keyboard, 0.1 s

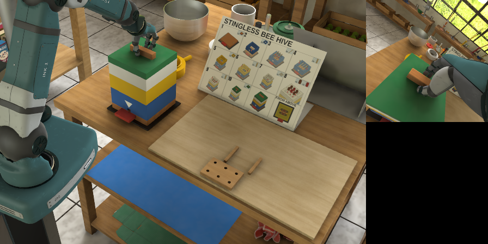R -109 801 1288, -10 99 11, 61 -3 79, 36, tips 15 22 124, 21 72 125, 4 75 125. Base. Camera 1053, 2 66 75, 100 -4 0

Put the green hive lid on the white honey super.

> r3 x9 thumb 0 3 0 index 0 -2 0
